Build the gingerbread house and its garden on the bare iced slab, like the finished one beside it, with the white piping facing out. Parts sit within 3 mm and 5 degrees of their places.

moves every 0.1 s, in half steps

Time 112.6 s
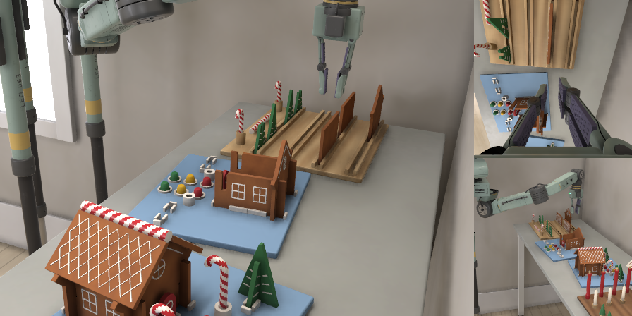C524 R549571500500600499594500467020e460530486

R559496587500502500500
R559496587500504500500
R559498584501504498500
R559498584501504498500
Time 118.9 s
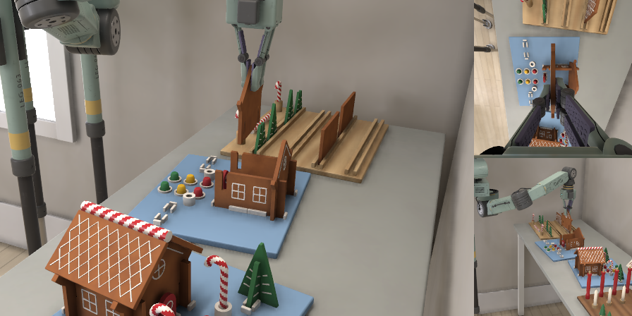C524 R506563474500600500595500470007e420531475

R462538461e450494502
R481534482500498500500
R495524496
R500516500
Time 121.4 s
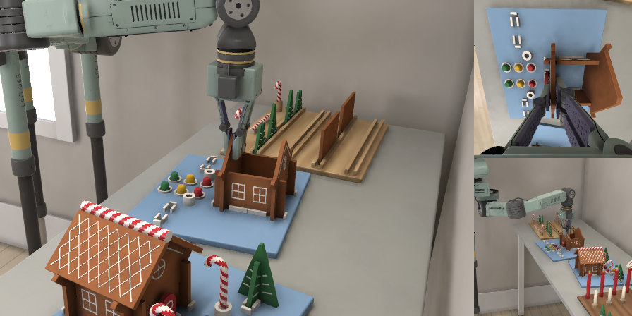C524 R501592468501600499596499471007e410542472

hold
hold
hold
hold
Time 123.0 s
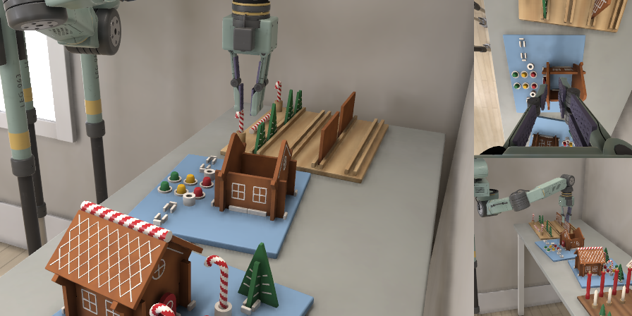C524 R508573478501600499595499470020e418532474

R562498583500504500500
R562506586502504501500
R563508585502504501500
R563506585
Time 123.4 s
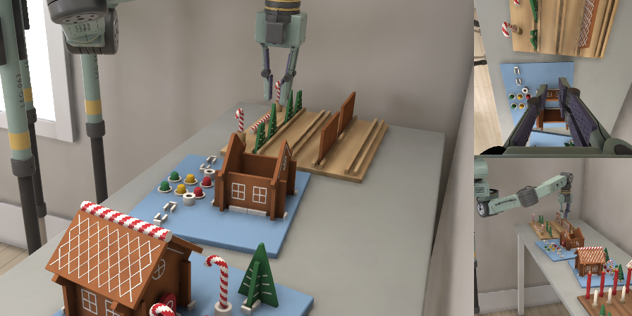C524 R522574497500600500595500467020e434529477

R563508585500502500500
R562508583501504498500
R563508585501504498500
R562506583
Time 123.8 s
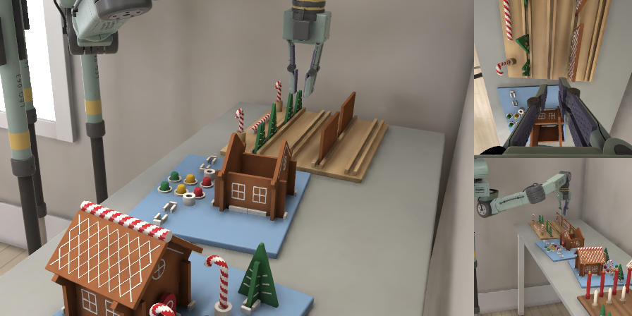C524 R536576516500600500594500465020e451528482

R564506587498504499500
R563508585
R563506585501504498500
R562506583
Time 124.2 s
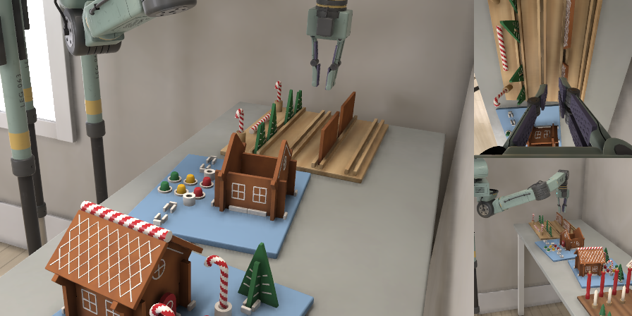C524 R549577533500600499593500463020e469528493

R562508586501502498500
R565510586501504498500
R563516582
R558524578498502499500
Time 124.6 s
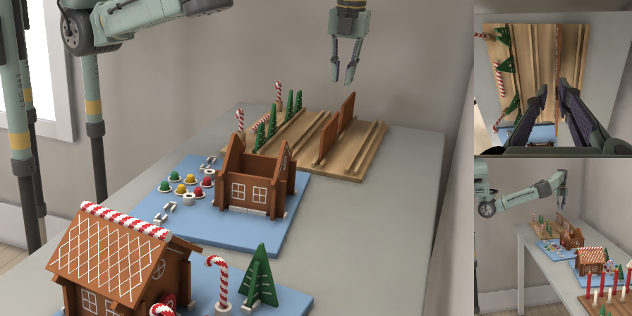C524 R565580554499600500592501460020e485530508

R547536564
R531542542
R515538519
R506528505
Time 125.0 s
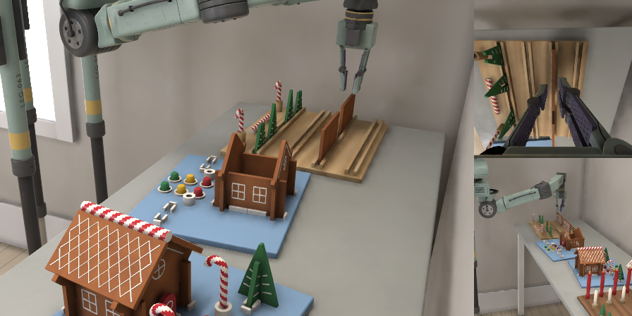C524 R571588562499600499592500460020e493534517

R502516501501500498500
R500508500
hold
hold
R500502500
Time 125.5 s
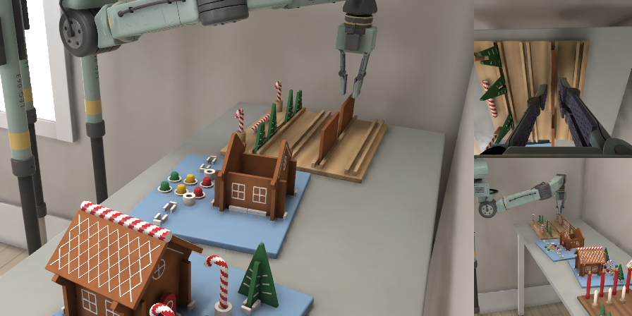C524 R571590562500600500592500460020e493535516

hold
hold
hold
R500510500
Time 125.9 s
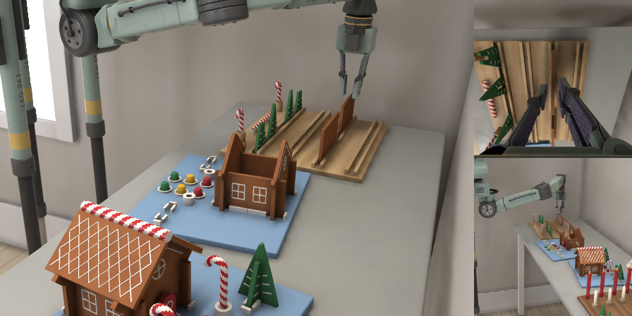C524 R571590562500600500592500460020e493536516

R500524500
R500534500500502500500
R500536500
R500528500
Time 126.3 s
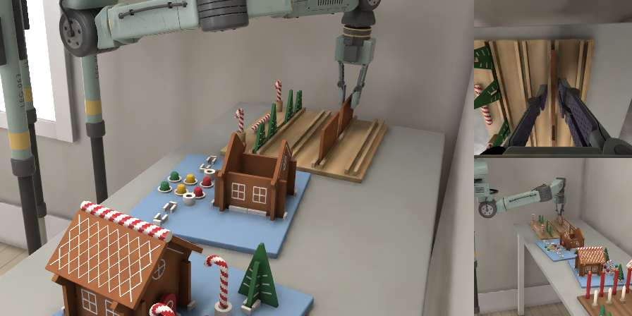C524 R571598562500600500591500459020e493538515

R501520498
R500512500
R500508500
hold
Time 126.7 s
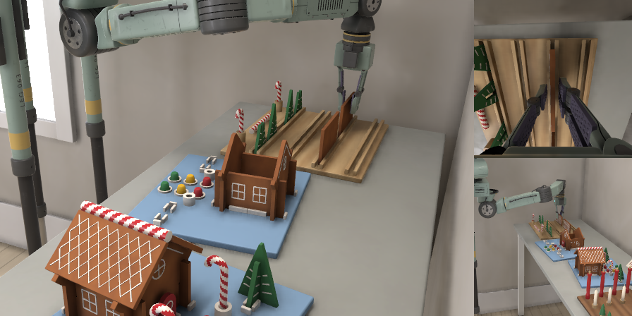C524 R571600562500600500591500459020e494540515

hold
R500500500500500500487
hold
hold
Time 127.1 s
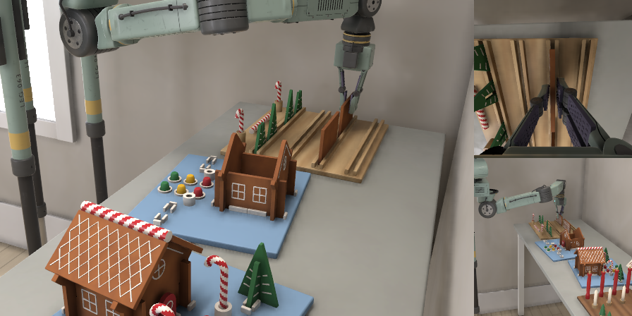C524 R571600562500600500591500459009e494540515

hold
hold
hold
R500484500
R500466500
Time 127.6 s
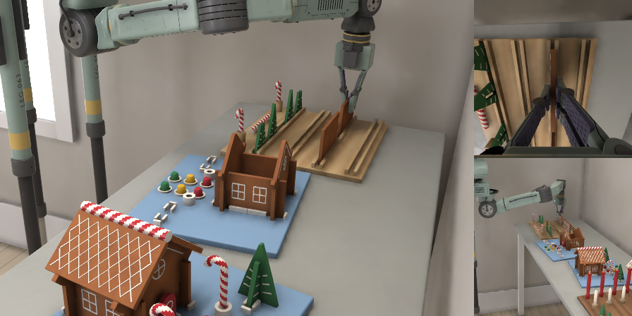C524 R571600562500600500591500459007e494539515

R500450500
R498440499
R496430495
R491428485503502500500
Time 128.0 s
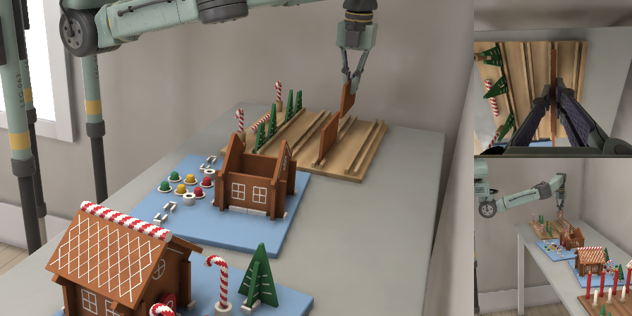C524 R570586561500600500591500459007e492534516

R476440459507512498500
R462458435512522497500
R450476421518530499500
R447488416524538498500
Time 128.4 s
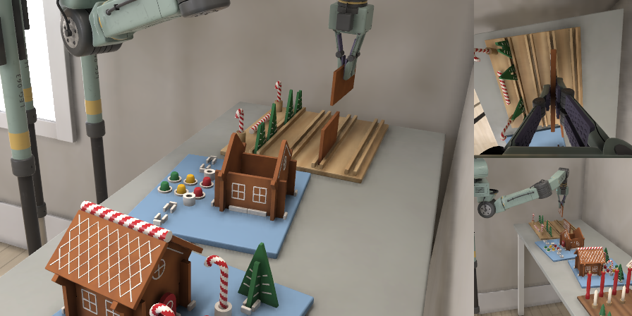C524 R563576549503600509584502446007e481530503

R448494414526542500500
R448496414526542502500
R448498414528540504500e409518432
R448498414529540505500
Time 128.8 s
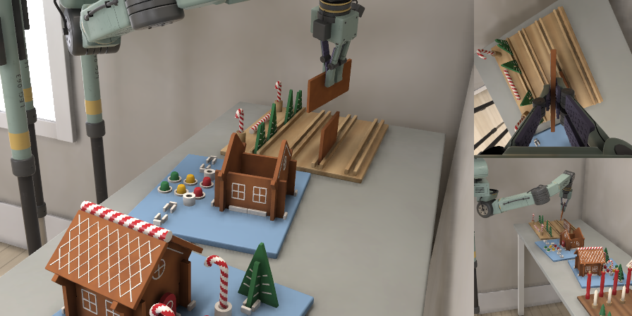C524 R551575530509596527563515424007e461533485

R446496413529540508500
R446496413530538510500
R448496414529538512500
R446498413530538513500
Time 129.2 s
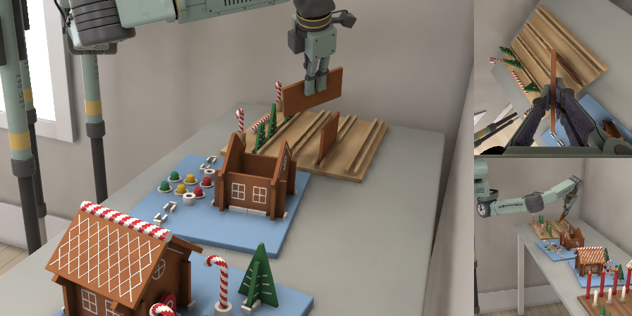C524 R539574510514589544536537415007e442539475

R447496416530534513500
R446496413531534516500
R446496413531534519500
R448498414531532519500
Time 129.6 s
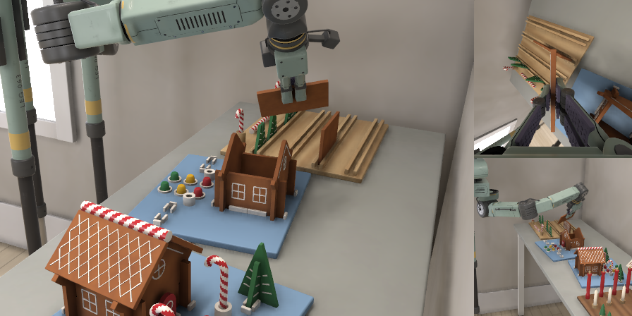C524 R528573494518579558512557419007e429546471

R449502415530530520500
R449508415528526519500
R455522424522520514500
R464534442514512511500
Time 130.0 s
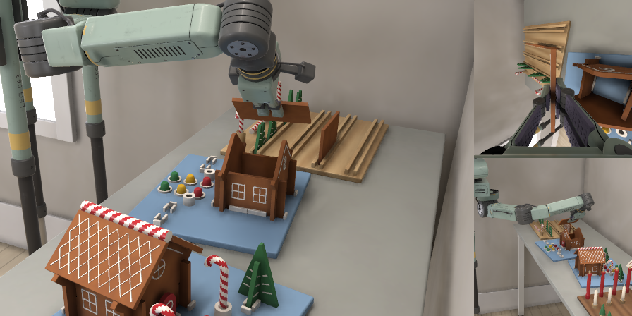C524 R515575473522566571484575435007e423551470

R480538467
R493532489
R498522499500500500500
R500512500
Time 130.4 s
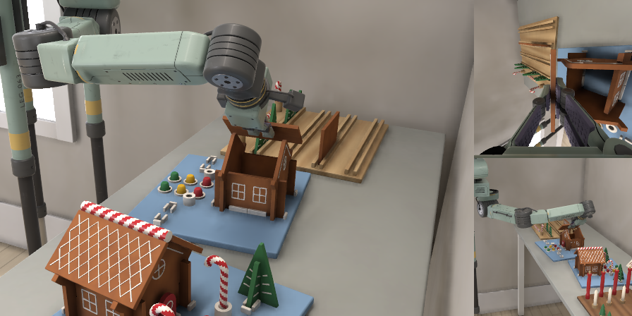C524 R513582469522565573481576438007e422555470

R500506500
R500504500
hold
hold
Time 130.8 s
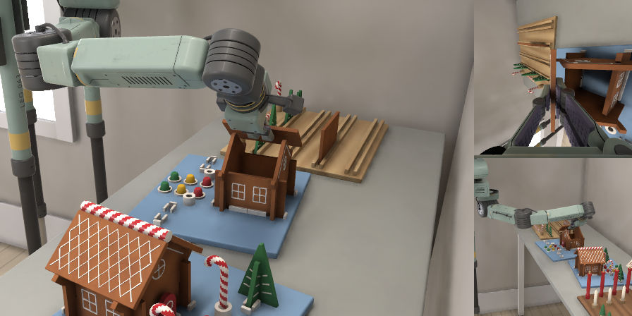C524 R512583469522565573481576438007e422556470

hold
R502502501
R502508501
R501510498
R501510498
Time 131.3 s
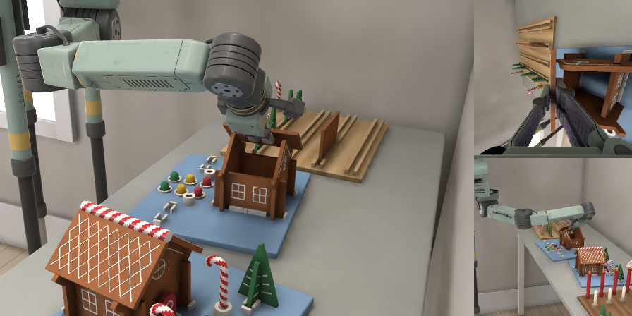C524 R513585468522565573481576438007e422557470

R500510500
R499510502
R500506500
R500504500
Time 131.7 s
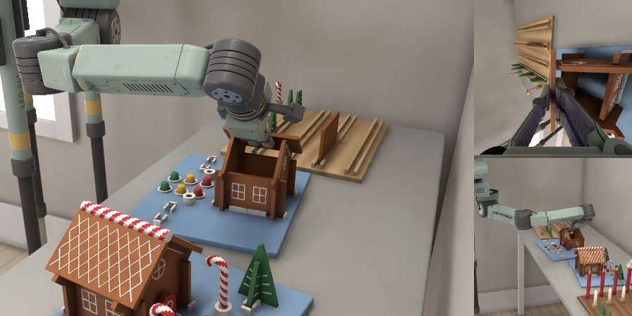C524 R513587469522565573481576438007e422558470

hold
R500502500
hold
hold
R500500500500500500508
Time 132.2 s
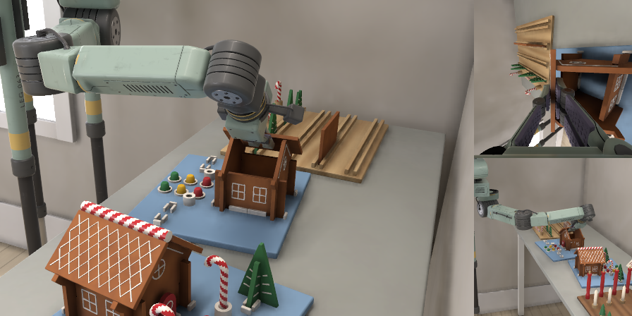C524 R513587469522565573481576438007e422558470

hold
hold
hold
hold
hold
